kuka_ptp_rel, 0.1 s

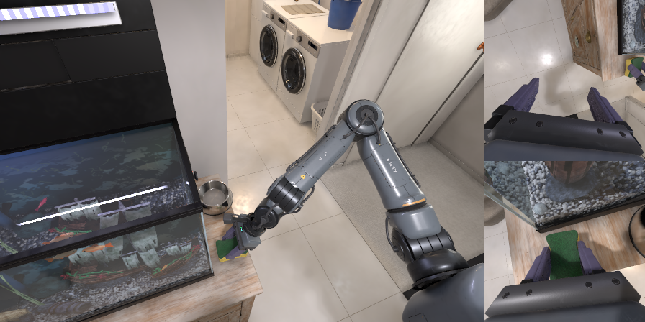R joints -21 121 11 124 -38 -6 -48, 506 -369 903, 55 7 -83, 13 -99 0, 51. L joints 143 4 -121 75 -71 56 -32, 518 19 1132, 8 -12 -99, -21 -97 10, 94. Torso joints 581. Base. Camera 526 -55 1670, -10 -66 -75, -99 12 3

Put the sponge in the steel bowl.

R: PTP_REL {A1 6.03, A2 -3.22, A3 -4.34, A4 -1.20, A5 -1.42, A6 1.29, A7 -3.57}
R: GRIP(49.6)
